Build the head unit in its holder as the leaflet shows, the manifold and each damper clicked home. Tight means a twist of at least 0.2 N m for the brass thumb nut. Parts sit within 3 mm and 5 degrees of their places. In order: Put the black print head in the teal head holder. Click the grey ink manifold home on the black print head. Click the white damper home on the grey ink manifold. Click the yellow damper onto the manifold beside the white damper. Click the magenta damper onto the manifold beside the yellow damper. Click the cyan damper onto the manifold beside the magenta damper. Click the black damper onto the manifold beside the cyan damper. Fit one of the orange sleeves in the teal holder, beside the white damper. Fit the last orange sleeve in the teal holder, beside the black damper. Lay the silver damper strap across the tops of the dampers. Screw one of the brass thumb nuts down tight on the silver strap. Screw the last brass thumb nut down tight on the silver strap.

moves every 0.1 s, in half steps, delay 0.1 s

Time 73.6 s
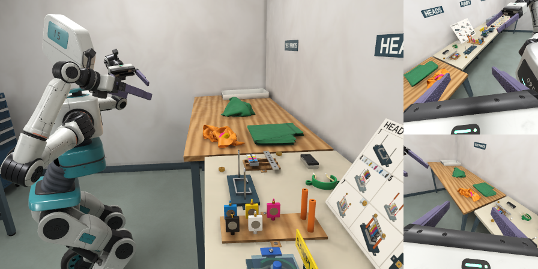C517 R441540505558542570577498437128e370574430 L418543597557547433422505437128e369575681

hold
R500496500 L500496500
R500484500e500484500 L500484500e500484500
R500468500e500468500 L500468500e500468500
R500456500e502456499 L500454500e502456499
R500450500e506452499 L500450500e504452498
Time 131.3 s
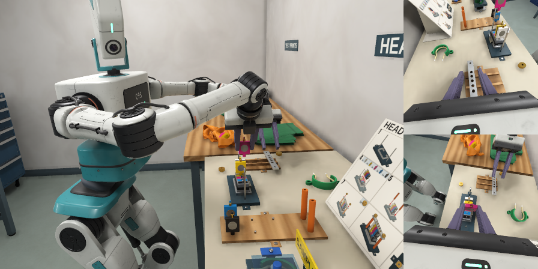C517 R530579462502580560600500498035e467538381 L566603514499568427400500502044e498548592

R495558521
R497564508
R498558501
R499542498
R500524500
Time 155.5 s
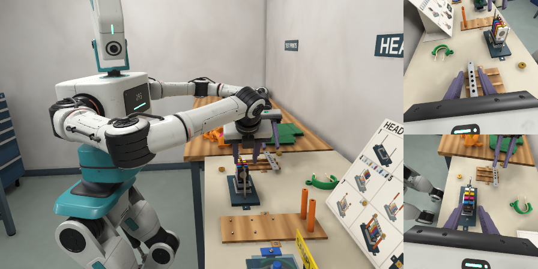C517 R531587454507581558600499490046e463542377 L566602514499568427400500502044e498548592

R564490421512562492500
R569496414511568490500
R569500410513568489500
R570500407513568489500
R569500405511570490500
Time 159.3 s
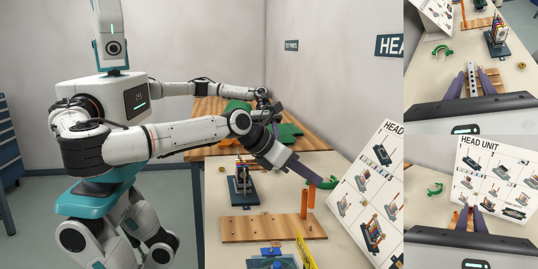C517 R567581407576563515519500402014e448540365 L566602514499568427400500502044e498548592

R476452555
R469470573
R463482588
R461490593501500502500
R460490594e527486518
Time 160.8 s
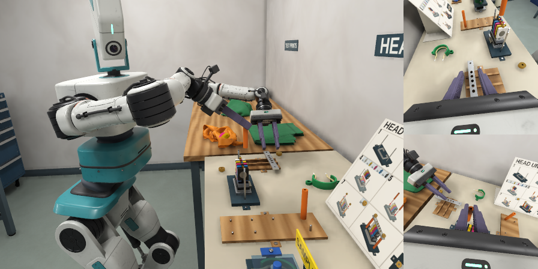C517 R536566477576563515519500402014e473526391 L566603514499568427400500502044e498548592

R482506545
R490512525
R496516511
R499516503
R500512500
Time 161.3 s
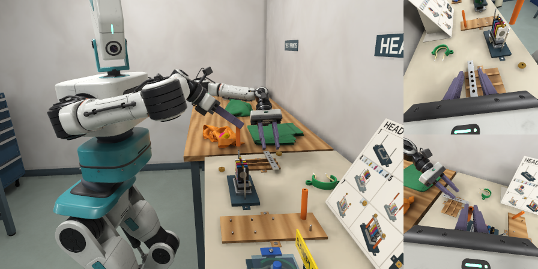C517 R532568486576563515519500402014e478526401 L566603514499568427400500502044e498548592

R500506500
hold
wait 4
R500502500
R500506500
R500510500
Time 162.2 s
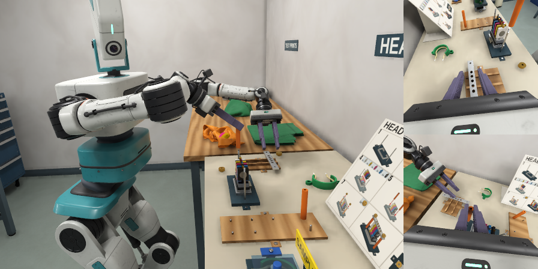C517 R532570486576563515519500402014e479527401 L566603514499568427400500502044e498548592

R500514500
R500518500e501502502
R500516500
R500508500
R500504500
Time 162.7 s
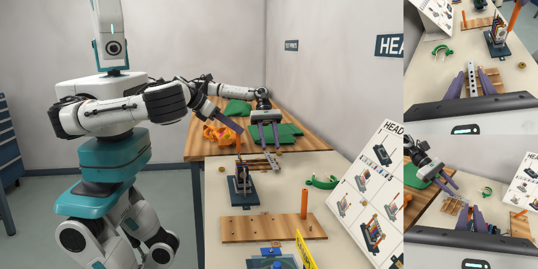C517 R532573486576563515519500402014e479528401 L566602514499568427400500502044e498548592

hold
hold
R500510500
R500522500
R500542500
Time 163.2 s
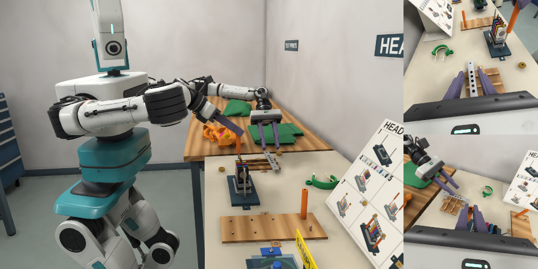C517 R532575486576563515519500402014e479529401 L566603514499568427400500502044e498548592

R500560500
R500572500
R500576500e504540504
R500566500e504534504
R500550500500500500513e501528502
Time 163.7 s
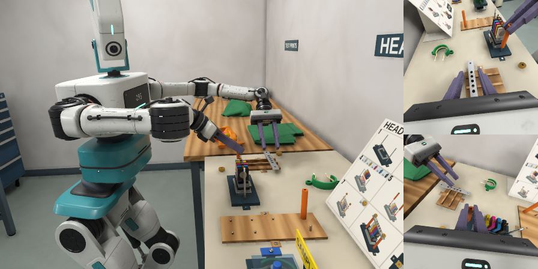C517 R532593486576563515519500402014e480539402 L566603514499568427400500502044e498549592

R497532499e501516502
R500518500
hold
R500500500
hold
hold
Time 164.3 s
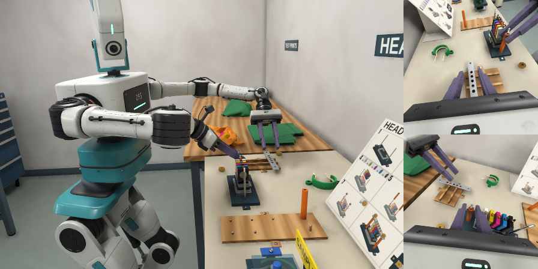C517 R532599486576563515519500402027e481543402 L566602514499568427400500502044e498548592

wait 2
R500490500
R500478500
R500462500
R501450497
R505448488500502500500
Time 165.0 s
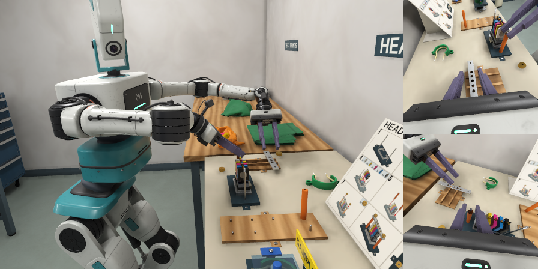C517 R532593486576563515519500402027e481540402 L566603514499568427400500502044e498548592

R513456476500506500500
R524470454500510500500
R533484437500514500505e481484467
R541496421500518500500
R546506412500520500500
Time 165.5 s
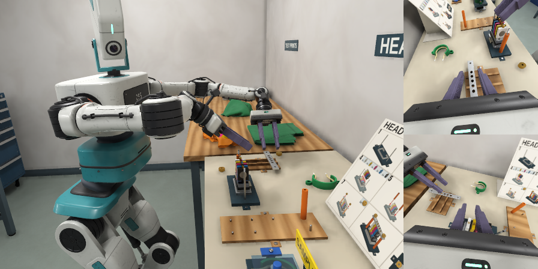C517 R538584474577563508510500400027e477534396 L566602514499568427400500502044e498548592

R548510409500520500500
R548508409500520500500
R546508408499520498500e479504470
R546508408499520498500e481502476
R548506409500520500500e483502479
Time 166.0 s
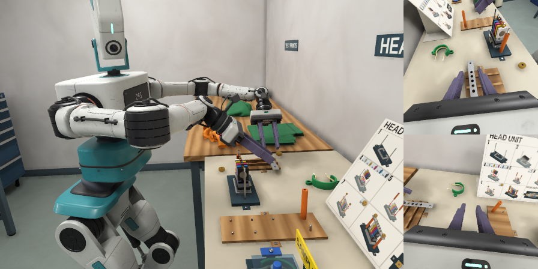C517 R552587449578563493491500400032e471536386 L566602514499568427400500502044e498548592

R547508410500520500500e485502483
R544506413500520500500 Le502498499
R542504419500518500500
R534506429500516500500
R526508445500512500500
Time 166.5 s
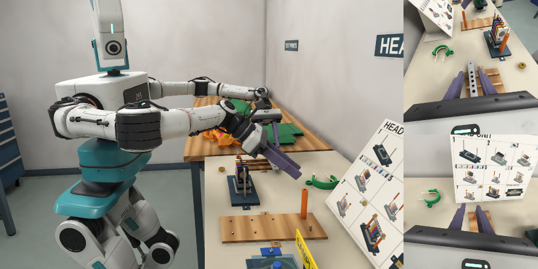C517 R565588425575563479472500404032e467536381 L566602514499568427400500502044e498548592

R519502466499508498500
R509500482
R503500492500502500500
R502502495
hold
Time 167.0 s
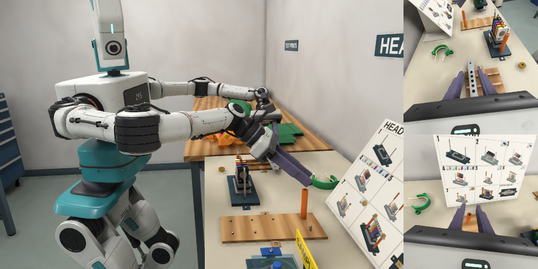C517 R568589418573563475467500406032e467538381 L566603514499568427400500502044e498548592

R501500502
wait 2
R500514500
R501528502
R501540502
R500542500
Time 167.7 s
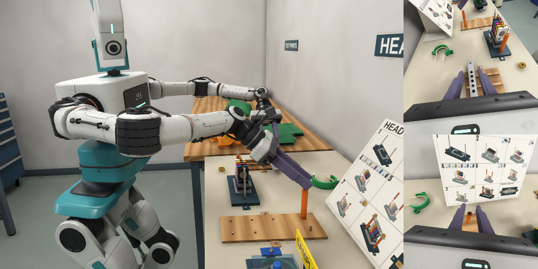C517 R568592418573563475467500406032e467539381 L566603514499568427400500502044e498548592

R500534500
R500522500500500500468
R500510500
R500504500
R500502500
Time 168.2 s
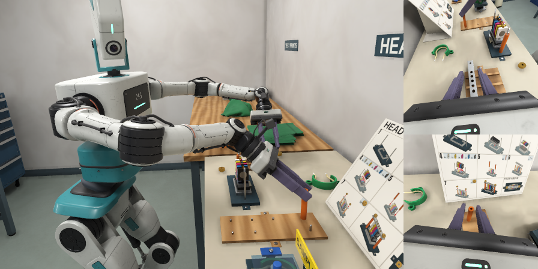C517 R568600418573563475467500406032e468543382 L566603514499568427400500502044e498548592

hold
hold
hold
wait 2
R500490500
R500476500
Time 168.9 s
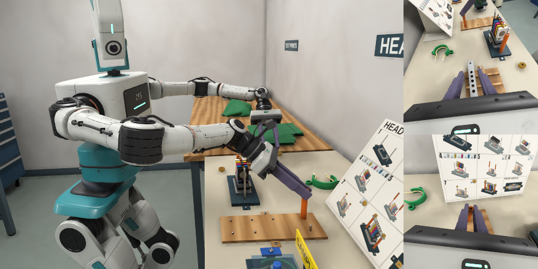C517 R568600418573563475467500406014e468544382 L566603514499568427400500502044e498548592

R500454500
R497436504
R487432511e497462499
R474436520
R454446534
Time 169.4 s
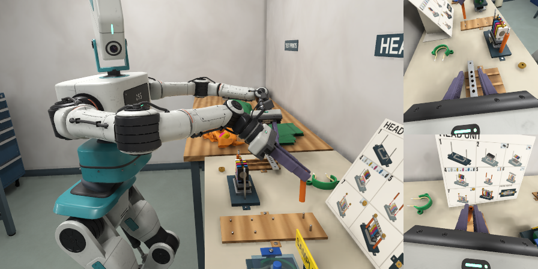C517 R566585420574563475467500405014e467537381 L566603514499568427400500502044e498548592

R440452546
R430456553
R424462558e507472514
R422462559e510466520
R422462559
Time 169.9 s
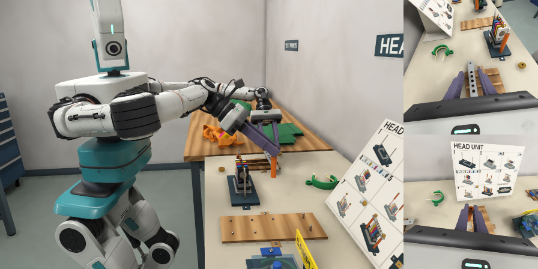C517 R548573433574563475467500405014e466530381 L566602514499568427400500502044e498548592

R430470553
R443478546
R460492531
R476504519
R489512510
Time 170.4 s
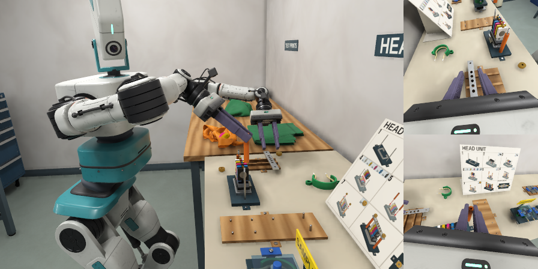C517 R532567445574563475467500406014e470524387 L566603514499568427400500502044e498548592

R497516504
R500512500
R500508500
hold
hold
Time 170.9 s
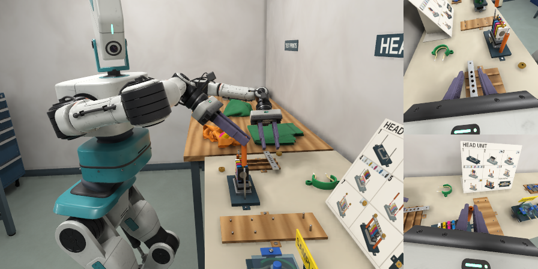C517 R531570446573563475467500406014e471525388 L566603514499568427400500502044e498548592

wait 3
R500502500
R500504500
R500510500
R500514500
R500516500
R500516500
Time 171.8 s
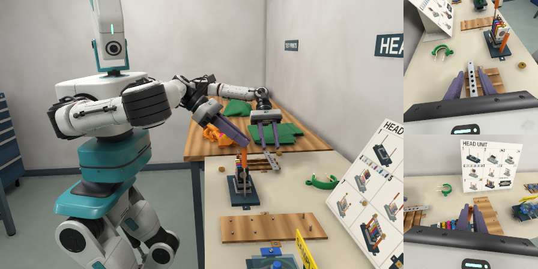C517 R531571446573563475467500406014e471526388 L566603514499568427400500502044e498548592

R501510502
hold
hold
R500510500
R500524500
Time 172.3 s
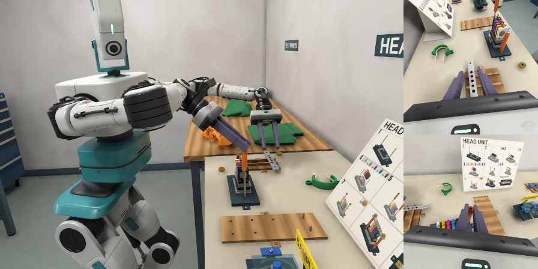C517 R531574446573563475467500406014e472527389 L566603514499568427400500502044e498548592

R500544500e504518500
R499568498e506528504
R499604498e508548503
R498632501e508560503
R496628500504498516500e506556504
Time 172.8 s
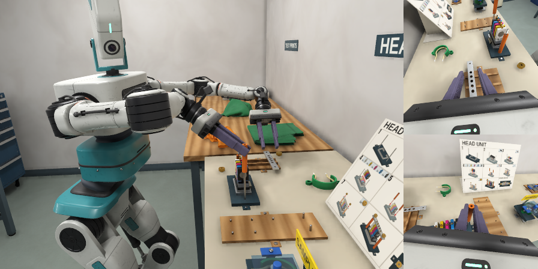C517 R532579446577557473466501406015e473531390 L565602515499568427400501502044e498548592

R502558499501500502513e504528504
R500528500e502514499
R500518500
hold
hold
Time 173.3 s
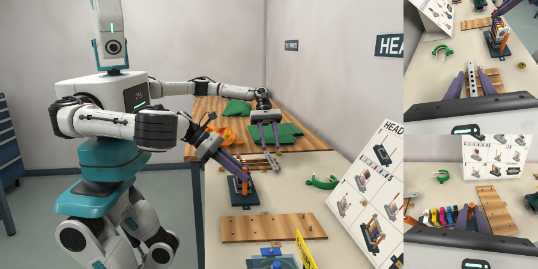C517 R531599446574563474467500406027e474540390 L566603514499568427400500502044e498548592

R500498500
hold
hold
hold
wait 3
R500490500 L500514500
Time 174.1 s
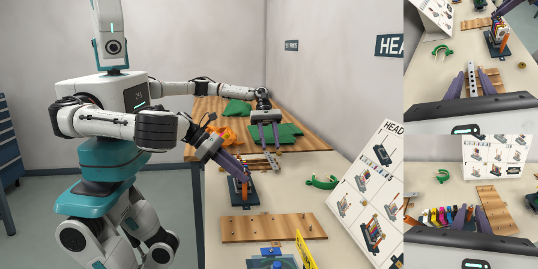C517 R531599446574563474467500406027e474540390 L566602514499568427400500502044e498548592

R500476500 L500530500
R500458500 L500540500
R500448500 L500544500
R500456500 L500534500
R500470500 L500522500500500500460
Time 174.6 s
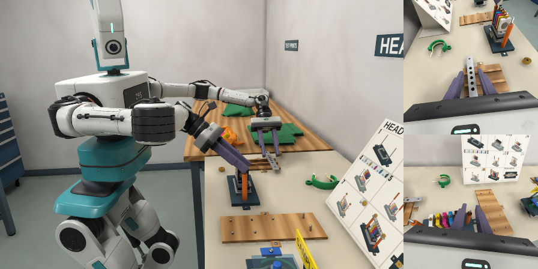C517 R531590446574563474467500406027e474536389 L566612514498568427400500502044e498551591

R501484502 L502510499500500500460
L500506500500500500460
hold
L500502500500500500460
L500500500500500500477
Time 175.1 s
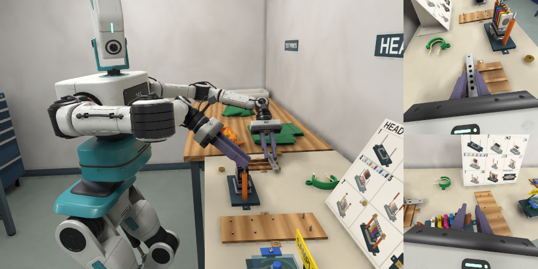C517 R531587446573563474467500406027e473534389 L566614514499568427400500502023e498553590

hold
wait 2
R500498500 L500496500
R500494500 L500490500
R499486498 L500480500
R499482498500498500500 L499474498
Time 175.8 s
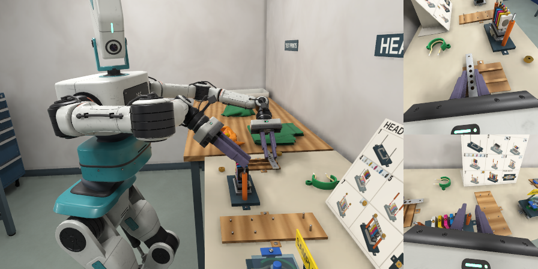C517 R531586446573563474467500406027e473534389 L566612514498568427400500502023e498553590

R496480493500494500500 L493468490
R491482482500490500500 L483466479
R485484470499482503500 L470464461
R479484459500472504500 L459462444
R476486452500468504500e397496410 L451462433
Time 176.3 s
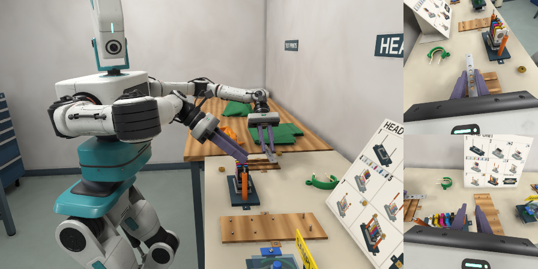C517 R529581441575564483478499402027e467531381 L561603508499568427400500502023e497549593

R471488447499466503500e379500415 L446462427e504474503
R470488448499464503500 L443462426
R470488448500464504500 L445460425
R469488446500464504500 L444462423
R469488446499464503500 L443462426
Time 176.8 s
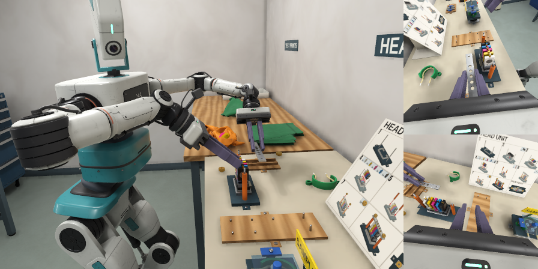C517 R521578426574566508512499401027e433533359 L546593487499568427400500502023e498542593

R469486446497464504500 L443462426
R469488446497464504500 L446464428
R469488446500464504500 L453472436
R469488446500464504500 L461480448e511472472
R468488449497464504500 L476492465
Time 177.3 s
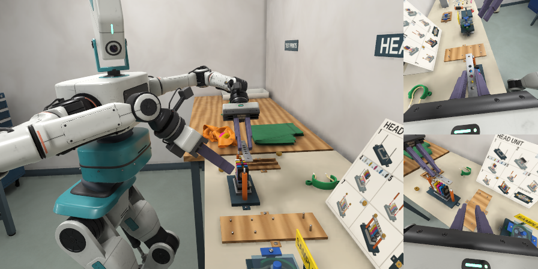C517 R512574411565569532544499410027e404539355 L532584468499568427400500502023e501535586

R467488452497464504500 L487504482
R473490460499470503500 L495512494
R478494469499476503500 L499516498
R485496479499484503500 L500512500
R492498488498490501500 L501506502
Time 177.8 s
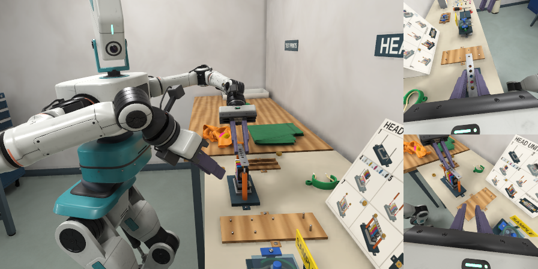C517 R505571399553570548567500426027e397541356 L529586464498568427400500502023e503533583

R496500496 L501502502
hold
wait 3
L500502500
hold
L499506498
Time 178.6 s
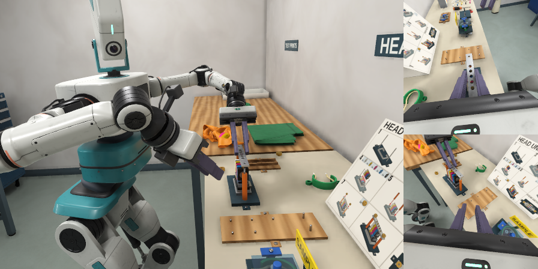C517 R504571398551571549569500428027e397541356 L529586464499568427400500502023e503534583

L499510498
L500516500
L500518500
L500520500
L500520500
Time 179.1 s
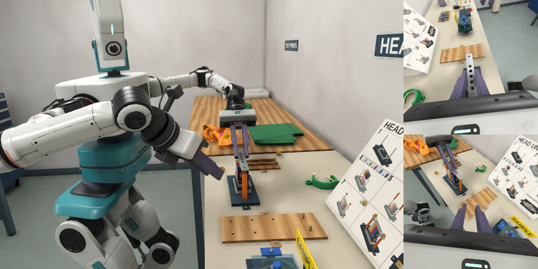C517 R504571398551571549569500428027e397541356 L529590464499568427400500502023e503535583

L500516500
L500510500
hold
hold
hold
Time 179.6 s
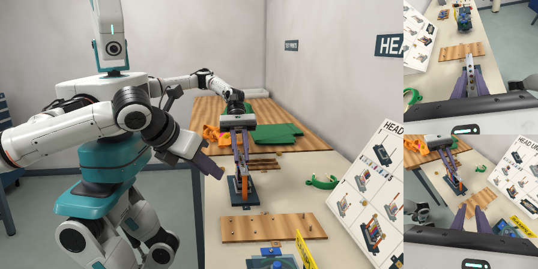C517 R504571398551571549569500428027e397541356 L529593464499568427400500502023e503537583

L500500500500500500512
hold
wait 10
L500498500
L500492500
L501484502
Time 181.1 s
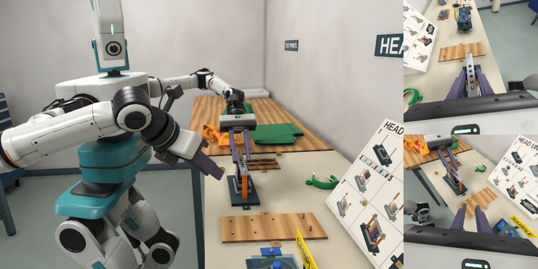C517 R504571398551571549569500428027e397541356 L529593464499568427400500502035e503537583

L501474502
L504472504501496502500
L512474514503488505500
L525482532507476510500
L541494551511462517500
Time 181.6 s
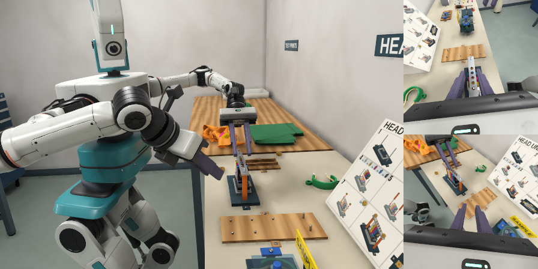C517 R504571398551571549569500428027e397541356 L530587465501569427400498498035e502533584

L554504564513450522509
L562510576517442525500e483456515
L566512583518438527500e485456510
R500500500 L565514586518436527500
L563516587518436527500
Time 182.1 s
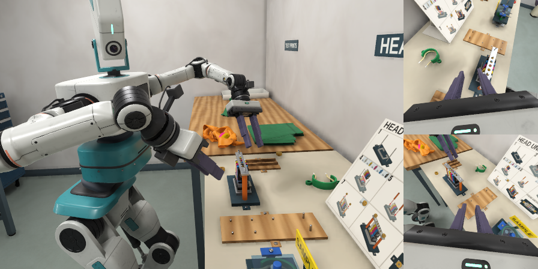C517 R504571398551571549569500428027e397541356 L545588484517580442415481450044e498523589

L563514587519436529500
L562512588521436528500
L561512586520436526500
L559514587518436527500e513484460
L559514587518438527500
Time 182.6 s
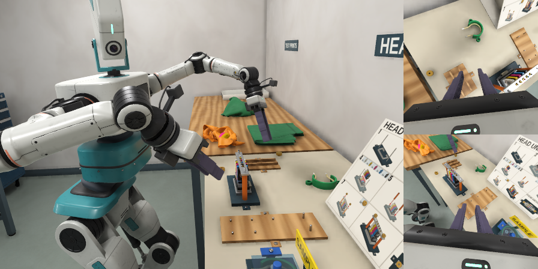C517 R504571398551571549569499428027e397541356 L564592511520594472473478406044e499517582

L555512584520440526500
L552512581519440524500
L547510573517446521500
L538508559513456518500
L528506542511468513500
